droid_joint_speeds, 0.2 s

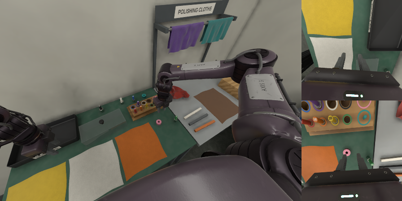R joints 100 50 -116 102 -70 2 135, 474 -251 117, 1 0 -100, 10 -99 0, 32. L joints 120 63 -130 112 -74 8 46, 434 318 172, 0 0 -100, 100 1 0, 39. Torso joints 786. Base. Camera 128 -30 674, 61 -25 -75, -38 -92 0

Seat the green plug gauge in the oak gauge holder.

[0.13, 0.63, -0.14, 0.34, -0.02, -0.13, -0.31, 0.71, -0.01, -0.01, 0.00, -0.01, 0.01, 0.00, 0.00, 0.65, 0.003, 0.000, 0.000, 0.00]
